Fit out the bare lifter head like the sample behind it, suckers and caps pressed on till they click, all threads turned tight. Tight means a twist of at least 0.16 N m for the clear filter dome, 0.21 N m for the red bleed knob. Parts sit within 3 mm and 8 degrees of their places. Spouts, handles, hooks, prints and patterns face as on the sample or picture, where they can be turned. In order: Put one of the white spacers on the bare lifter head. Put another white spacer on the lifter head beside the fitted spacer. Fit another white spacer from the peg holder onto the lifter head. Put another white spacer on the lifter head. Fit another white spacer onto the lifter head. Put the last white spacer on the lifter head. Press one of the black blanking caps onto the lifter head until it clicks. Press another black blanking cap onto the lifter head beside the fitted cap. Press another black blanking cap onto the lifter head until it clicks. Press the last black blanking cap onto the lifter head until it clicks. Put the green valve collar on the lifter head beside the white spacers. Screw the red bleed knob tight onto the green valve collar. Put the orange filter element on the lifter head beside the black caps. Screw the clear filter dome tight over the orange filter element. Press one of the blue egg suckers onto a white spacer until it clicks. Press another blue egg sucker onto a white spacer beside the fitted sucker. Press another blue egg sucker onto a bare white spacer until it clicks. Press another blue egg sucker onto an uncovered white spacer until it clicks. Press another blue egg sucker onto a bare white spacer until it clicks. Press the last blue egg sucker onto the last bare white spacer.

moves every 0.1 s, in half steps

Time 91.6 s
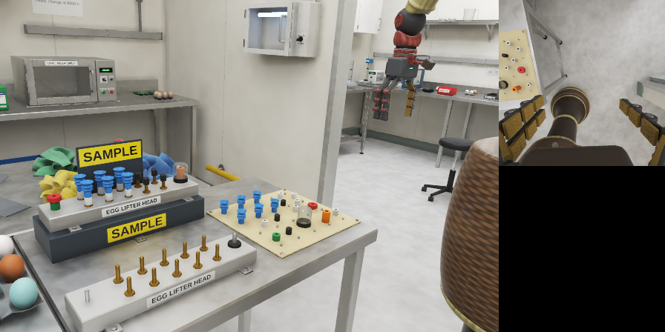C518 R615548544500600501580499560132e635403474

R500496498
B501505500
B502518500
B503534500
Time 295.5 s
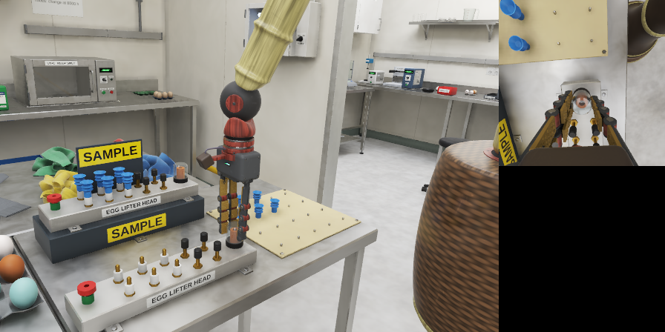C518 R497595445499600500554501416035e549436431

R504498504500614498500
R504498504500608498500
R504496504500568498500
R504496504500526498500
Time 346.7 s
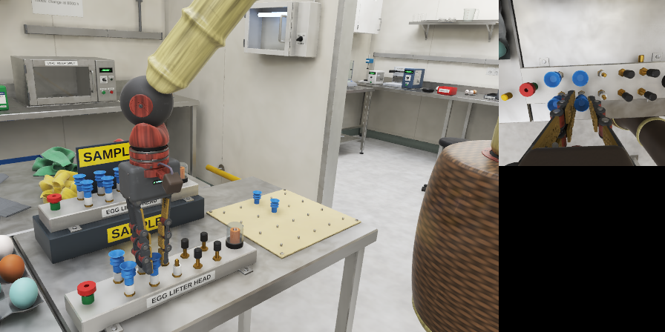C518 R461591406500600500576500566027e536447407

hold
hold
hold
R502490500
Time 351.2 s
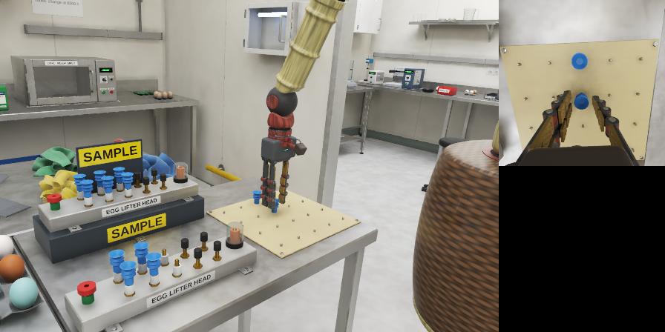C518 R525603507500600500575500566041e565444470

hold
hold
hold
hold
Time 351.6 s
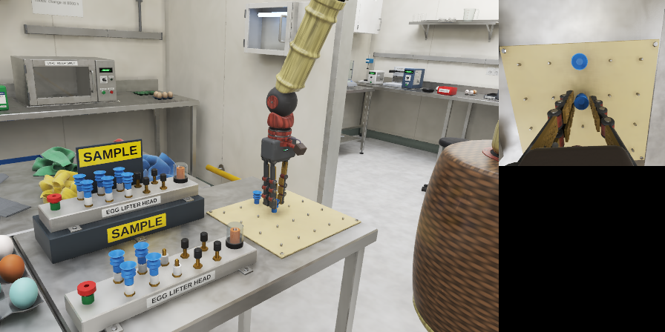C518 R525603507500600500575500566030e565444470

hold
hold
hold
hold
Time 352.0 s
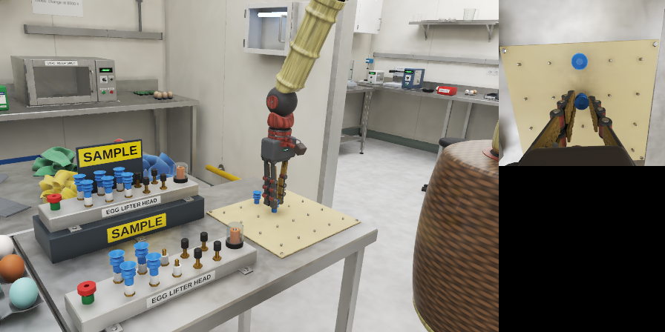C518 R525603507500600500575500566025e565444470

hold
hold
hold
R502484500
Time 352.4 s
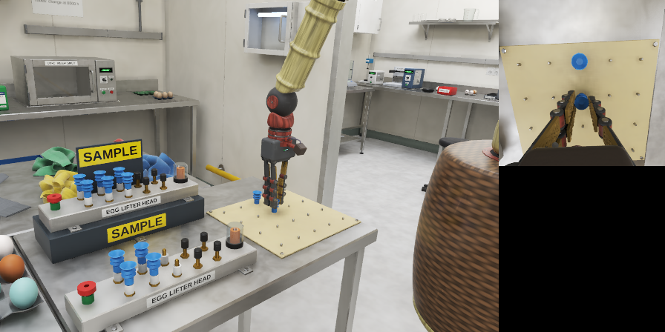C518 R525603507500600500575500566025e565444470

R500470496
R491454484
R477448463
R458454440
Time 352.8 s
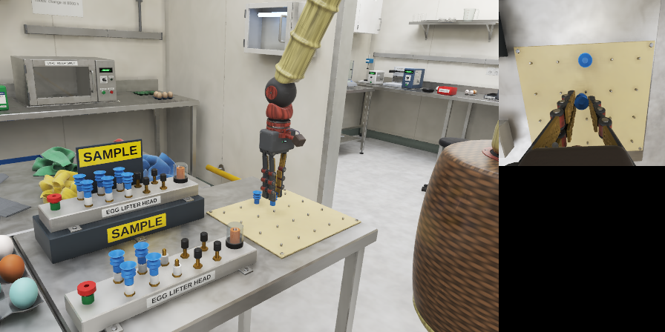C518 R523596505500600501576500566024e565438466

R445466422
R439478414
R437480414
R439482412
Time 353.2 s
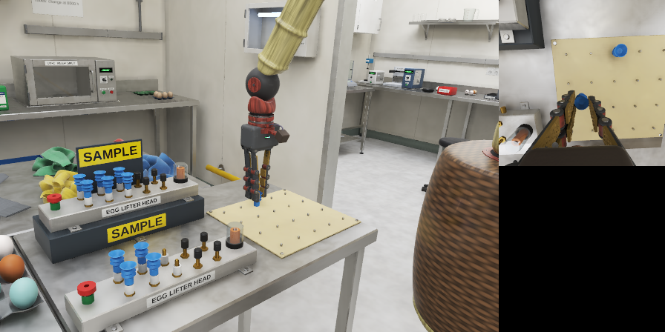C518 R511590489501600501576499566024e559434454

R439482412
R439482412
R439482412
R439482412
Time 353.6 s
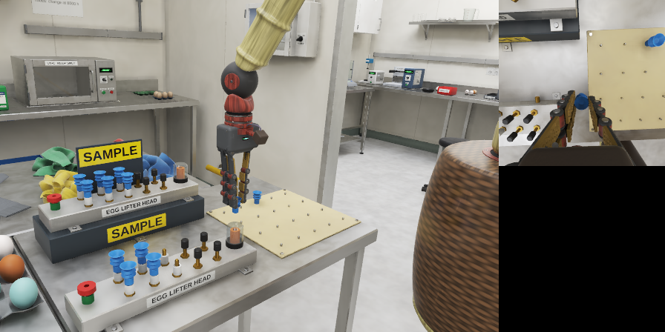C518 R497587470500600501576499566024e553433442

R439484412
R437482414
R439482412
R439482412
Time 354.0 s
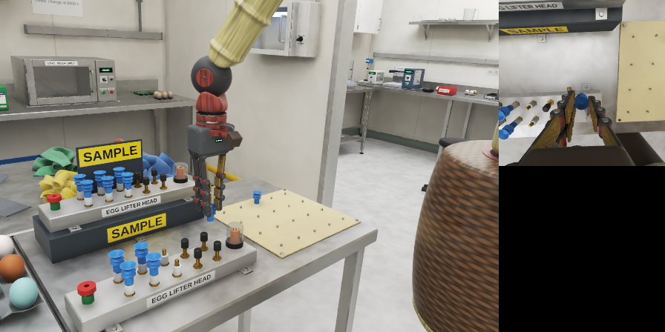C518 R481584449500600501576499566024e547434431

R439482412
R439484416
R445488422
R454498434
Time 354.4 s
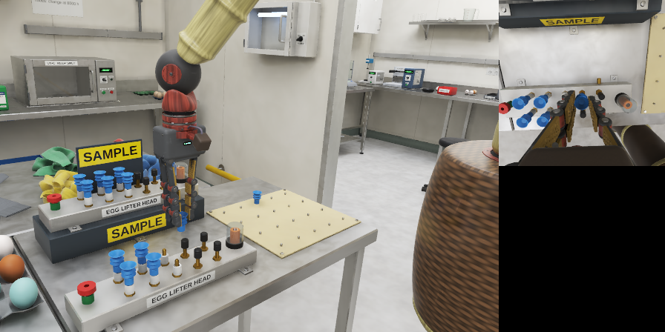C518 R468581431500600501576499566024e542437421

R466506449
R481512469
R495512486
R502508496
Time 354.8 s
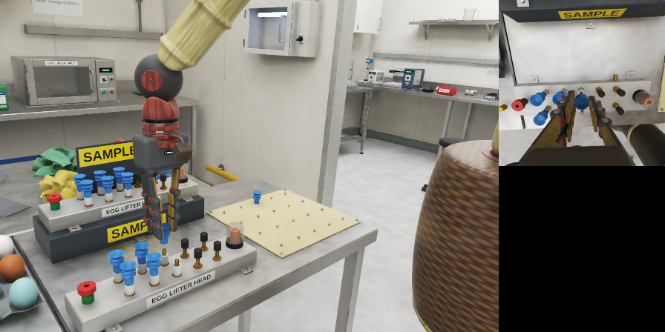C518 R463583423500600500576500566024e539441417

hold
hold
hold
R502504498
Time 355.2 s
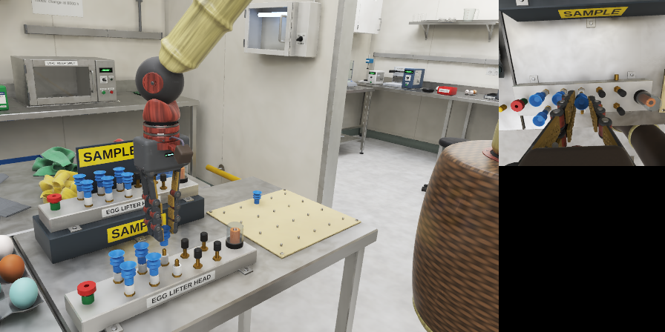C518 R463584423500600500576500566024e538442417

R504512498
R504516498
R502512500
R502510500
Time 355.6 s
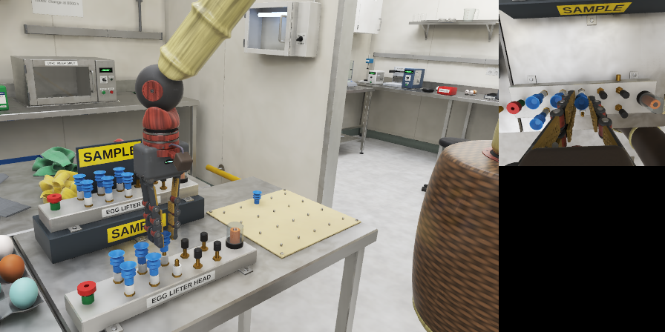C518 R463588423500600500576500566024e537444417

R504510500
R504514500
R504518500
R504526500
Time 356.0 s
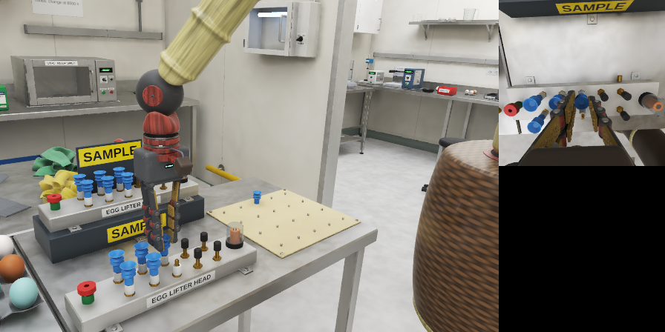C518 R463590423500600500576500566024e536446417

R504532500
hold
R506528498
hold
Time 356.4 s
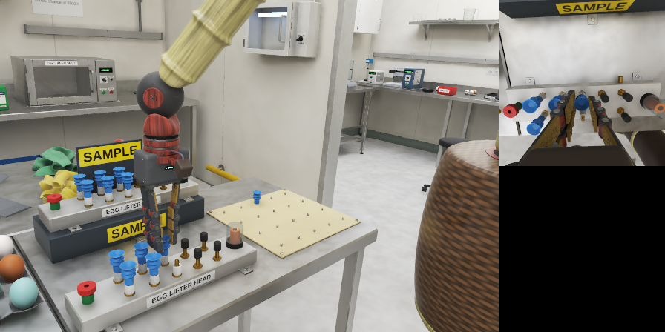C518 R462591423499600500576500565025e535447417

hold
R506516498
R506506498
R506498498
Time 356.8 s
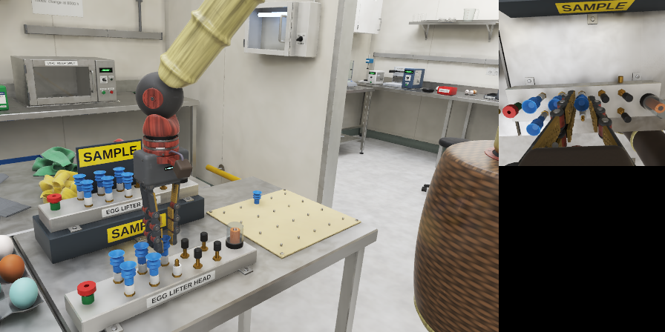C518 R462591423500600500576500565024e536447417

R506492498
R506490498
hold
hold
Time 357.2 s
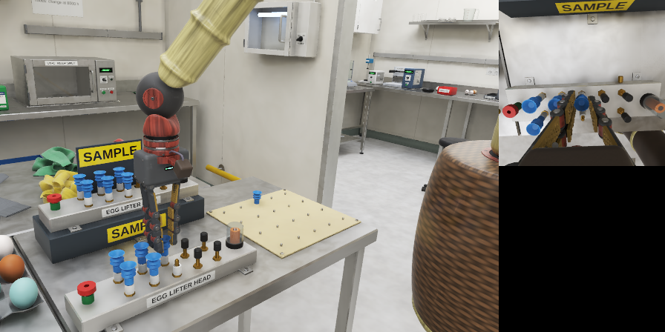C518 R462591423499600500576500566024e536446417

R506490498500500500511
hold
R504490498500500498500
hold
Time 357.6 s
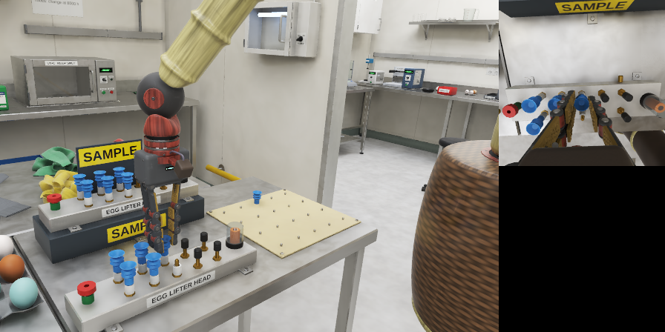C518 R463591423500600500576500565026e537445417

hold
hold
hold
hold
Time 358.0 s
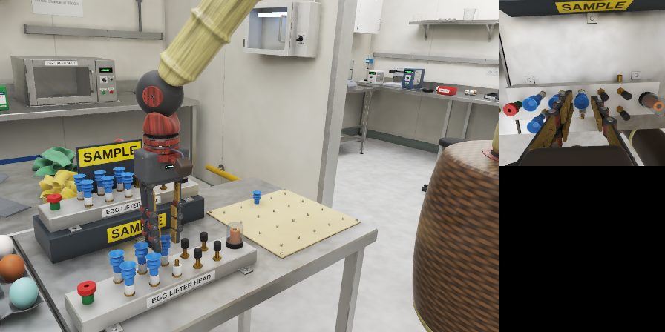C518 R463590423500600500576500566036e536445417

R502490500
R504476500
R510462512
R523458535
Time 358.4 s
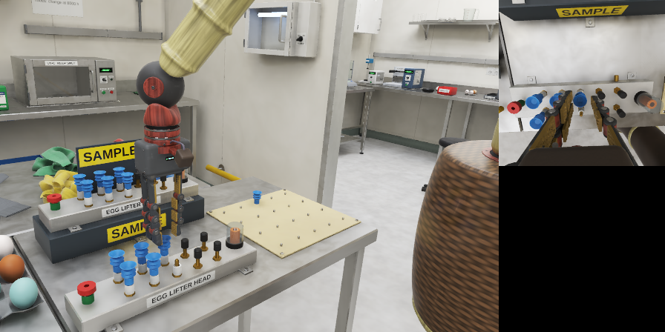C518 R464585425500600500576500566036e538443417

R536468563
R547484588
R552498600
R552504602
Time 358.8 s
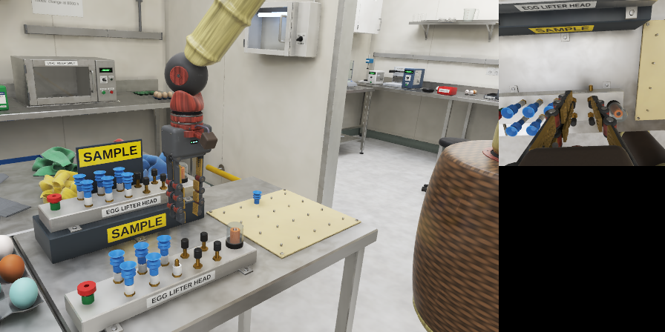C518 R472583441500600500576500565036e543437427

R554506600500500500503
R552504600
R554504600502500500504
R554504600
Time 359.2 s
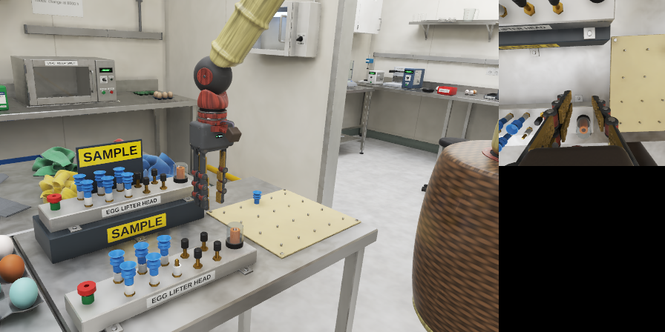C518 R484585465499600499576501566040e548436439

R554506600
R554506602
R554506602
R554506600
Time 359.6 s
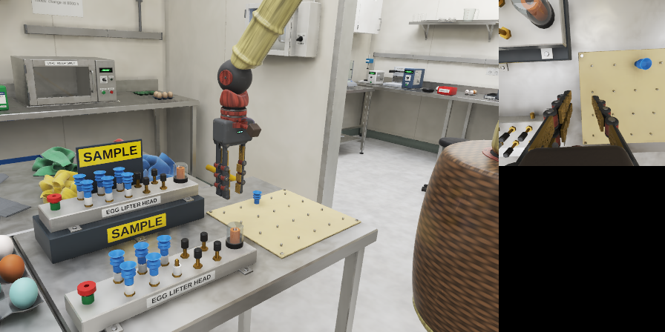C518 R495587487500600500576501566040e553437452

R552504600
R552504600
R552504600
R552510596
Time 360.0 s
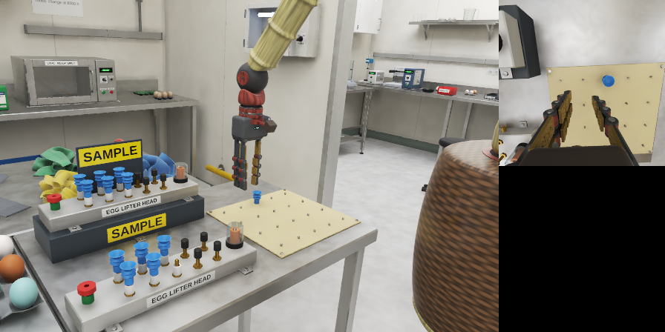C518 R506589508500600500576500566040e559440464

R545512586
R535518567
R524520543
R513520523
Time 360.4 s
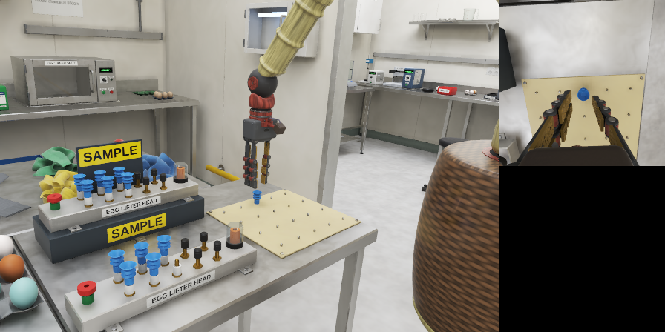C518 R512593521500600500576500566040e563445473

R506512508
hold
hold
R504496498
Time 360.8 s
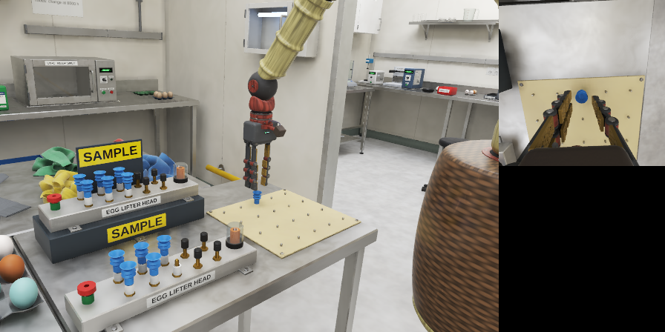C518 R512595522500600500576500566040e563446474

hold
R504502498
R502510498
R504522498
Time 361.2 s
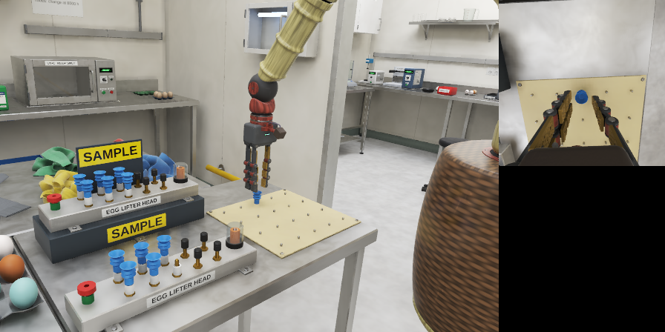C518 R512597522500600500576500565040e562447474

R504532498
R504530498
R502518500
R502504500
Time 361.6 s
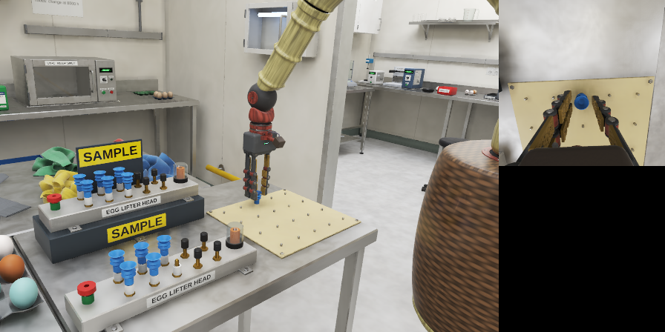C518 R512602522500600500576500565040e561452475

hold
hold
hold
R502498500500500500461
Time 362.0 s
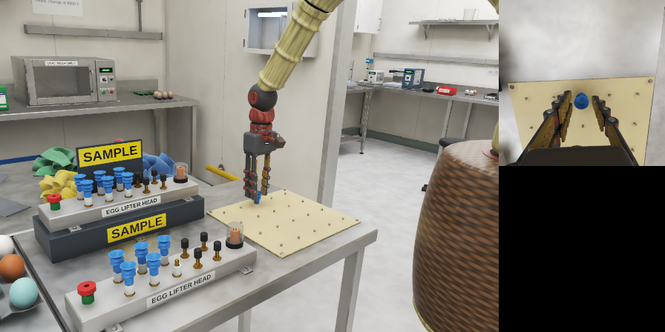C518 R512602522500600500576500566040e561452475

hold
hold
hold
hold
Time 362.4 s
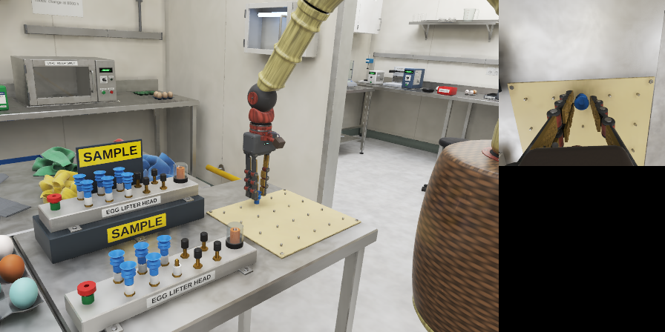C518 R512603522500600500576500566032e561452475

hold
hold
hold
hold
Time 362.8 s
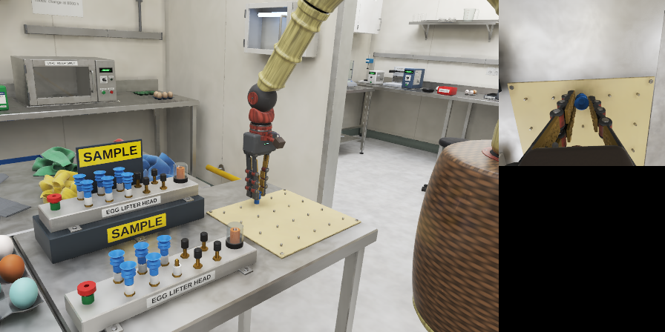C518 R512603522500600500576500565025e561452475

hold
hold
hold
R502482500
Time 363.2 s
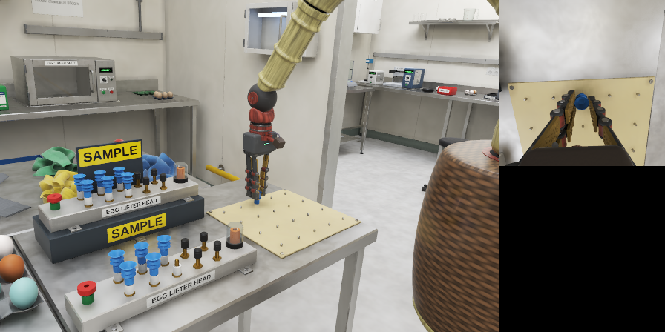C518 R512602522500600500576500565024e561452475

R502466496
R497446484
R491438464
R478444437
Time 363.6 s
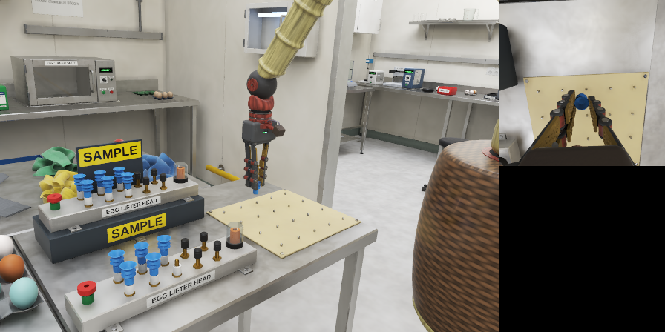C518 R510592517500600501576500565024e562444471

R469460411
R464474399
R462482398
R464486399
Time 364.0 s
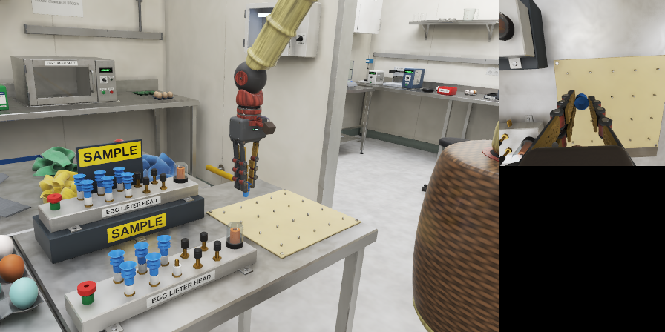C518 R502587495500600501576499566024e558437459

R464486399
R464486399
R464486399
R466488397
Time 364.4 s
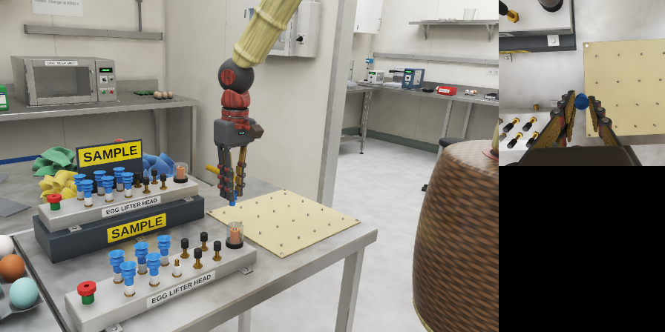C518 R494585474500600501576499565024e554434447

R464488397
R462486396
R464486399
R464486399
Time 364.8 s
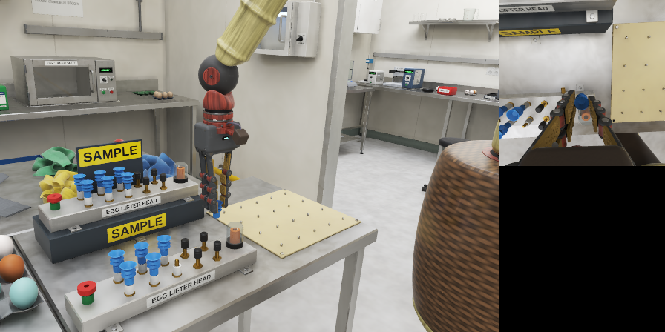C518 R486583454500600501576499566024e550433434

R464488399
R464488399
R464488399
R464488401
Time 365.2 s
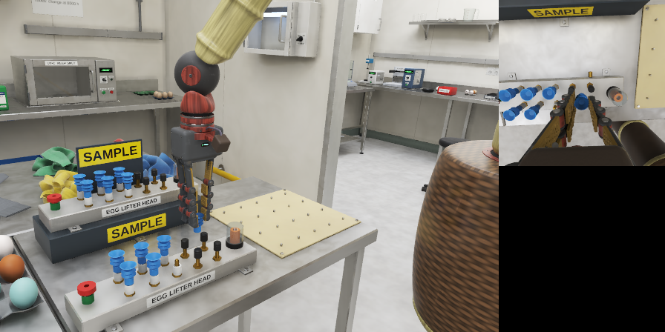C518 R478582433500600501576499566024e546433422

R465492407
R473500423
R482510441
R489514468
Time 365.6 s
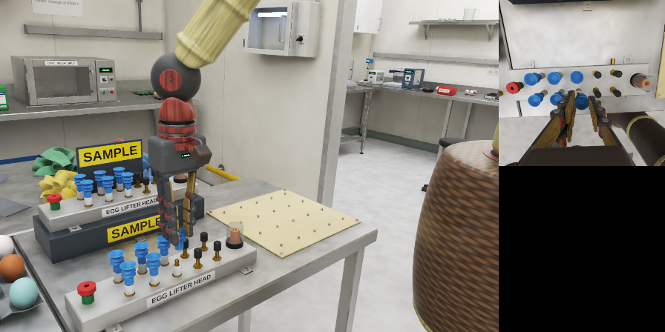C518 R471583415500600500576500566024e543436413

R497514486
hold
hold
R504496500
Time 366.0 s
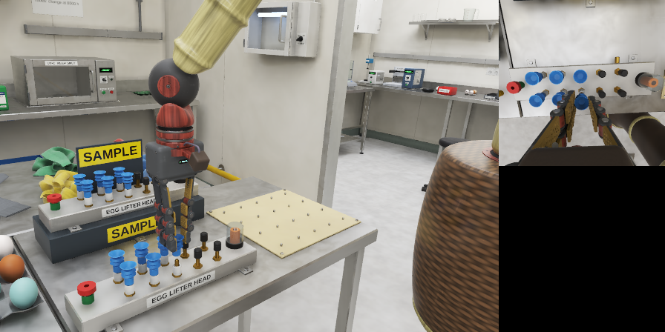C518 R470584414500600500576500565024e542437412

hold
hold
hold
R502504498
R504512498
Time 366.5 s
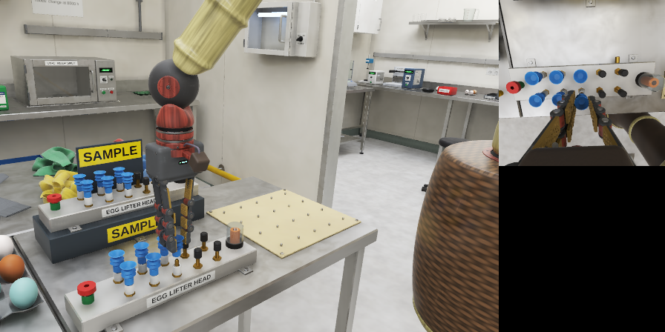C518 R470585414500600500576500565024e541438412

R504516498
R502514498
R502512500
R504510500
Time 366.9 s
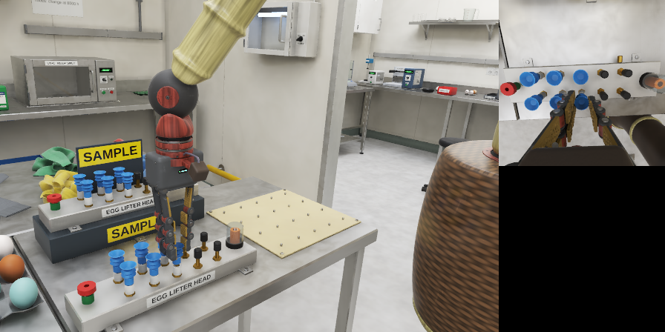C518 R470589414500600500576500565024e540441412

R504514500
R504518500
R504526500
R504534500
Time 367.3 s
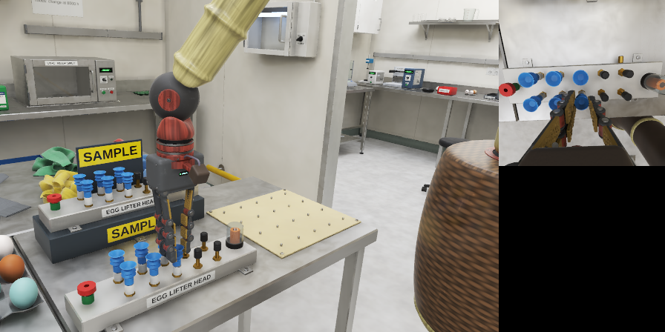C518 R470590414499600500576501566025e539442412

hold
hold
R508524498
hold
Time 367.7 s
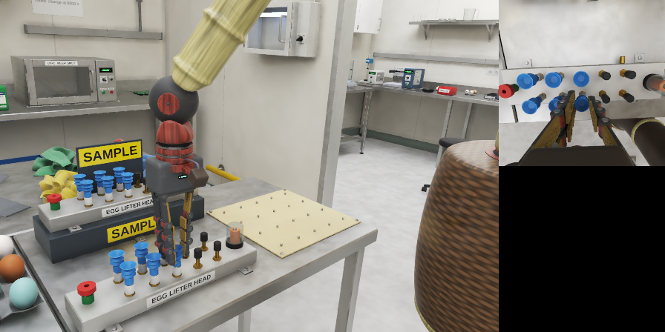C518 R470591414499600500576501565024e538443412

R508522498
R508514498
R508506498
R508500498
R508492498
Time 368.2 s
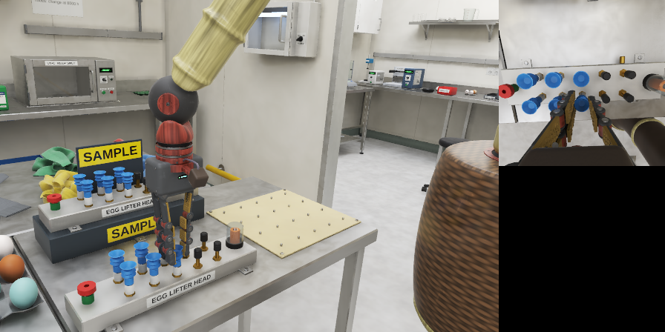C518 R470591414499600500576500565024e539443412

hold
hold
R508492498500500498511
hold
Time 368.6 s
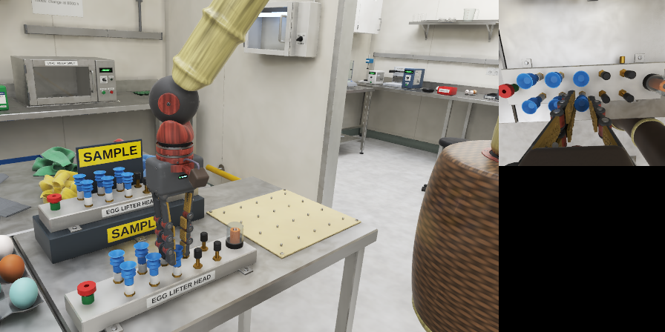C518 R470591414499600500576501565024e539442412

hold
hold
hold
R504492500
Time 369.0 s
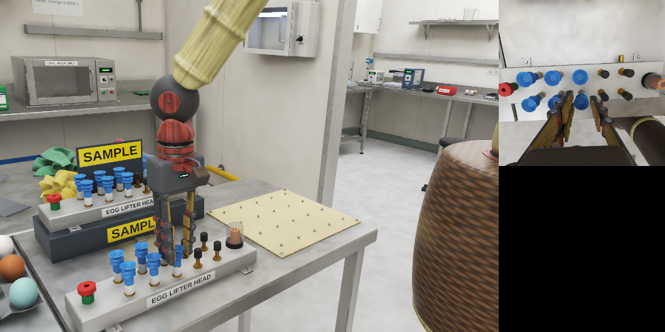C518 R471591413500600500576500565032e540441412

hold
hold
R502496500
R502484500
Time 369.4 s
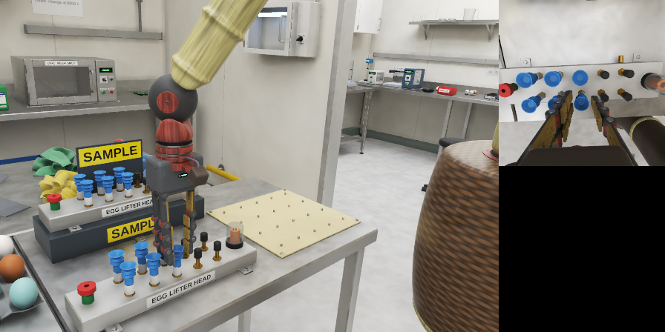C518 R470590414501600500576500565035e539442412

R504466498500500502540
R504440496500500502540
R508418494500500500540
R515404487500500500540
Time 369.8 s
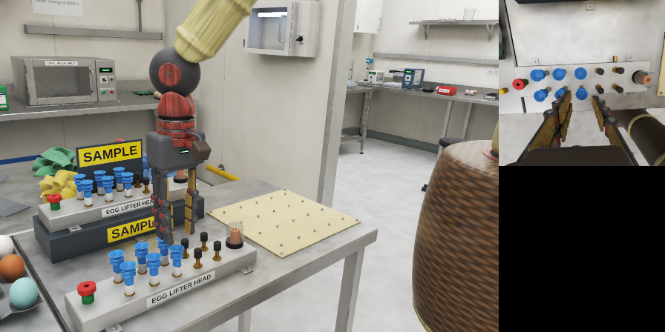C518 R471577413500600500576500565043e544434411

R523408479500500500540
R527426471500500498540
R529448467500500498540
R525470473500500498540
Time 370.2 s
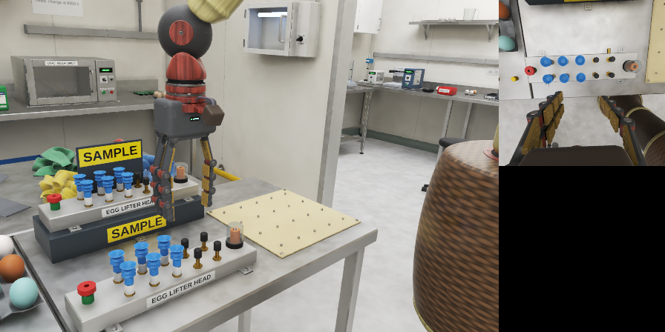C518 R477564407500600500576500566077e552423408

R519482483500500500540
R510492492500500500540
R506494498500500500540
R504496500500500498533
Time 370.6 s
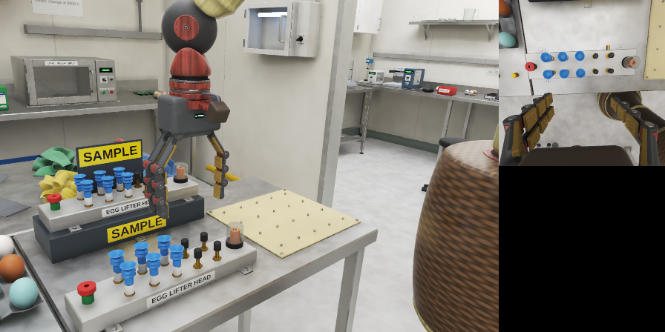C518 R478563405500600500576500566112e554421407

hold
hold
hold
hold
